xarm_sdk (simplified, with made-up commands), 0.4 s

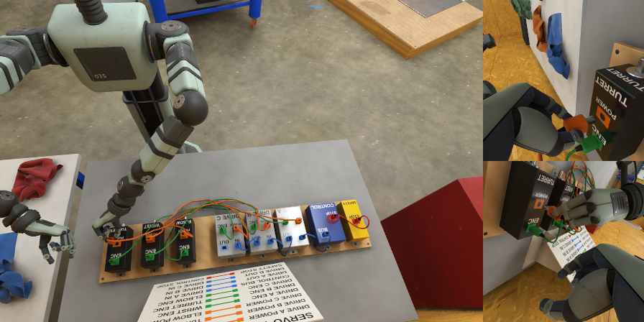R 661 -131 1019, 86 12 -49, -23 96 -16, 20, tips 12 16 104, 12 62 105, 5 36 62, -8 34 55. L 605 -37 942, 67 0 -74, 0 100 0, 6, tips 14 -26 104, 14 -52 106, 5 -38 53, -9 -36 47. Base. Camera 828 319 1778, -48 9 -87, 12 99 4
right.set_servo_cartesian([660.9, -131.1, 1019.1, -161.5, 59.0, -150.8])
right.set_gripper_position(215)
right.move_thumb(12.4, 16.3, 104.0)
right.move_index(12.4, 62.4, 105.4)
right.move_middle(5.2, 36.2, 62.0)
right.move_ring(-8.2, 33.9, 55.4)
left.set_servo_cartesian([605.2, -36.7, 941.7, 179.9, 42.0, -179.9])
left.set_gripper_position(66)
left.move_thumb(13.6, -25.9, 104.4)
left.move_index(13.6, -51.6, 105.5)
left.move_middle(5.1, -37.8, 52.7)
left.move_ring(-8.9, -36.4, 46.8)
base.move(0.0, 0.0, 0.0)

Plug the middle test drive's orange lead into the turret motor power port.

right.set_servo_cartesian([660.5, -131.1, 1019.1, -161.5, 59.0, -150.7])
right.set_gripper_position(213)
right.move_thumb(12.4, 16.4, 104.0)
right.move_index(11.9, 62.4, 105.7)
right.move_middle(4.8, 36.7, 61.6)
right.move_ring(-8.2, 33.8, 55.4)
left.set_servo_cartesian([606.1, -36.7, 931.3, 180.3, 43.0, -179.7])
left.set_gripper_position(0)
left.move_thumb(14.7, -36.7, 101.3)
left.move_index(14.9, -41.3, 102.3)
left.move_middle(5.1, -37.9, 52.7)
left.move_ring(-8.8, -35.6, 47.2)
base.move(0.0, 0.2, 0.0)
